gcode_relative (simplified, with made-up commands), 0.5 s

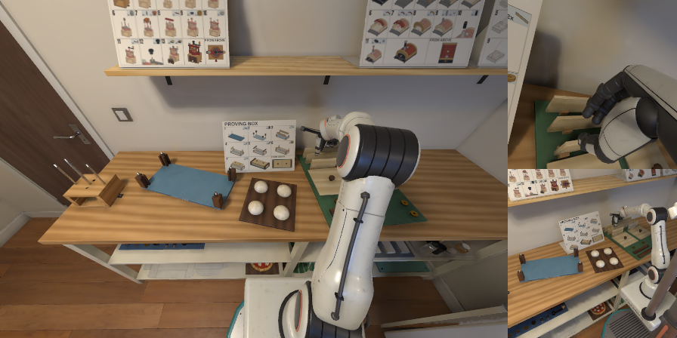R 784 -206 1029, 13 -3 -99, 87 -47 13, 26, tips 21 43 176, 34 90 178, 9 90 178, -14 57 94, -31 56 85. Base. Head 0 44. Camera 24 156 1615, 72 0 -70, 0 -100 0

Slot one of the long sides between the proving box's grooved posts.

G91 G1 X16.3 Y-47.8 Z-1.8 A-1.2 B-0.5 C9.6 S25.7
